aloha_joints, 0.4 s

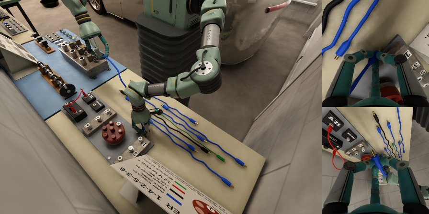R joints 86 47 -84 120 114 -76 -26, 444 -91 1092, 8 49 -87, -50 77 39, 11, tips 0 -10 144, 17 10 146, -10 5 144. L joints 74 35 -106 93 90 -90 -13, 508 242 851, 10 22 -97, 27 93 24, 10, tips 0 11 145, 13 -6 145, -12 -6 145. Torso joints 471. Base. Camera 733 536 1535, -46 -39 -80, -66 75 2
[1.297, 0.610, -1.852, 1.627, 1.564, -1.566, -0.224, 0.07, 0.000, 0.011, 0.145, 0.013, -0.006, 0.145, -0.012, -0.006, 0.145, 1.499, 0.822, -1.464, 2.102, 1.995, -1.324, -0.446, 0.08, 0.000, -0.010, 0.144, 0.017, 0.010, 0.146, -0.010, 0.005, 0.144, 0.471, 0.000, 0.000, 0.000]

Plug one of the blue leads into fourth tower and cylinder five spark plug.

[1.392, 0.683, -1.844, 1.743, 1.672, -1.627, -0.161, 0.08, 0.000, -0.009, 0.133, -0.016, 0.006, 0.125, 0.015, 0.008, 0.125, 1.354, 0.775, -1.480, 2.024, 1.881, -1.259, -0.551, 0.07, 0.002, -0.007, 0.141, -0.018, -0.003, 0.120, 0.014, 0.004, 0.130, 0.471, 0.000, 0.000, 0.000]
